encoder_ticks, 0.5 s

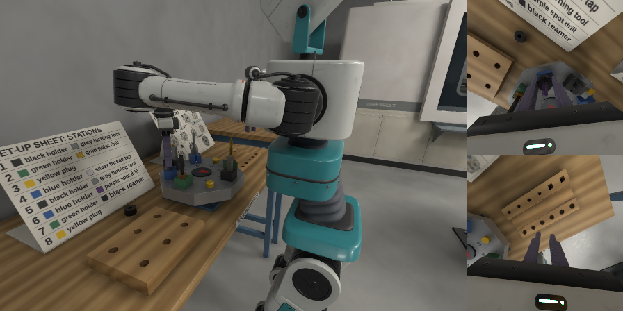R joints 98 80 -89 121 -84 97 -103, 362 -361 193, 0 0 -100, -58 -81 0, 24. L joints 95 19 -97 81 -84 86 -75, 508 72 148, 0 0 -100, 68 -73 0, 37. Torso joints 380. Base. Camera -45 691 472, 40 -85 -35, -90 -43 2
3161,2955,1035,3421,1088,3148,877,24,3130,2267,943,2972,1088,3023,1191,37,380,0,0,2048

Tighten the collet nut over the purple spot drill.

3161,2954,1035,3421,1088,3148,878,24,3114,2276,965,2981,1072,3030,619,26,380,0,0,2048
